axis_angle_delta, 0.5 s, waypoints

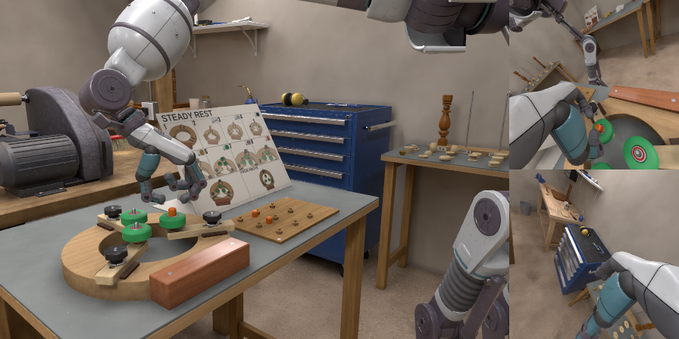R 599 54 573, 0 0 -100, 100 0 0, 119, tips 21 -14 152, 30 130 154, 6 130 155. L -100 792 108, 1 1 -100, -18 98 0, 13, tips 25 -34 133, 26 -82 135, 9 -54 92. Base. Camera -887 663 373, 97 -5 -24, -5 -100 0

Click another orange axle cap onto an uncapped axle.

right position: 0.0 0.0 0.0; thumb: 0.0 0.0 0.0; middle: 0.0 0.0 0.0
left position: 4.3 -6.1 0.1; rotation: -0.08 0.18 -0.98 2.3; thumb: 0.0 0.0 0.0; index: 0.0 0.0 0.0; middle: 0.0 0.0 0.0
base: 0.0 0.0 0.0
